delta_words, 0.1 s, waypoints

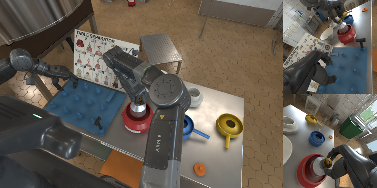R -12 618 446, 0 100 0, 76 0 -65, 30, tips 15 23 125, 24 69 126, 6 67 125, -10 43 57, -22 42 52. L -350 616 511, 0 100 1, -92 0 -38, 42, tips 15 -18 125, 23 -75 126, 6 -75 125, -10 -40 66, -22 -39 59. Base. Camera 810, 1 79 61, 100 -1 0

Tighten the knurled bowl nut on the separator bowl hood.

R right 0 ccw 3 open 3t500498500i500501500m500502500r500500499l501499500 L right 1 tipaway 0t500500499i500500500m500500500r500499500l501500499 B500501500
